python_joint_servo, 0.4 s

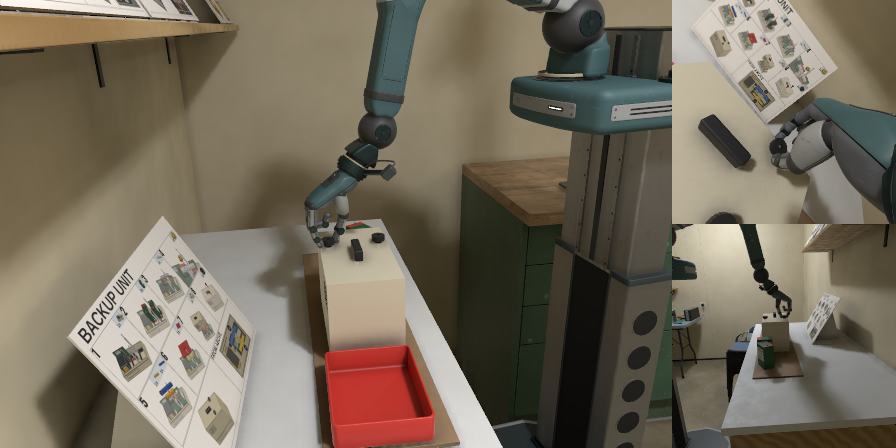R joints 0 55 113 -25 -2, 585 18 184, 0 -2 -100, 100 4 0, 8, tips 10 30 124, 20 63 126, 7 44 72. Torso joints 952. Camera 785 1007 587, -20 -92 -35, -97 23 -5
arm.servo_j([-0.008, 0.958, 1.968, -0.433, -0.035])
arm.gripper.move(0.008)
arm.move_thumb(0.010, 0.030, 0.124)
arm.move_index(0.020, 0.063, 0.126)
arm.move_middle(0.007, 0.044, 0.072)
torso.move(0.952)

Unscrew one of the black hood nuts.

arm.servo_j([-0.008, 0.959, 1.967, -0.431, -0.036])
arm.gripper.move(0.000)
arm.move_thumb(0.005, 0.042, 0.122)
arm.move_index(0.025, 0.052, 0.123)
